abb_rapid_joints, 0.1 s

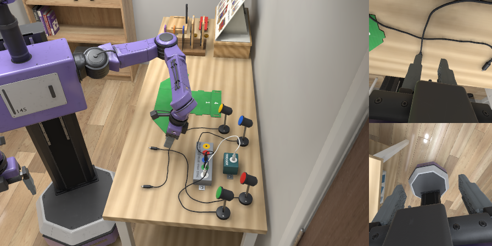R joints 136 22 52 87 105 95 -163, 521 -107 248, 0 0 -100, 0 -100 0, 94. L joints 61 94 114 111 -39 -109 109, 375 416 87, -16 -24 -96, 84 -54 -1, 30. Torso joints 693. Base. Camera 1169 121 1013, -65 30 -70, 42 91 0
T_ROB_R: MoveAbsJ [136.4,21.8,51.7,87.1,105.2,95.3,-162.6], vmax, fine, tool0;
T_ROB_R: g_MoveTo 94.0;
T_ROB_L: MoveAbsJ [60.9,94.1,114.5,111.1,-38.7,-109.2,109.3], vmax, fine, tool0;
T_ROB_L: g_MoveTo 30.5;
Set_torso [692.8];
Set_base [0.0,0.0,0.0];

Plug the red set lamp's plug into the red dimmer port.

T_ROB_L: MoveAbsJ [59.5,94.0,112.0,107.6,-26.8,-111.6,105.5], vmax, fine, tool0;
